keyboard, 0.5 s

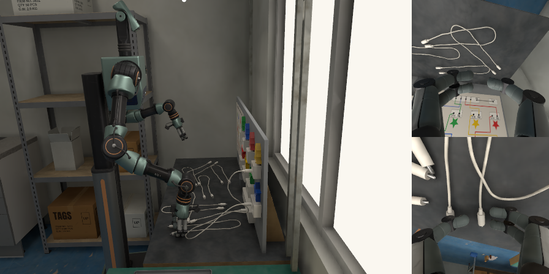R -151 732 1119, -24 97 -1, 35 8 -93, 33, tips 0 -27 129, 12 23 131, -12 23 131. L -149 519 1829, 37 93 5, -12 0 99, 21, tips 0 20 129, 12 -19 131, -12 -19 131. Base. Camera 740, -1 27 96, 100 3 0

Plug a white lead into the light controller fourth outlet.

R> d1 f7 i1 j1 x12 thumb 0 3 0 index 0 -3 0 middle 0 -2 0
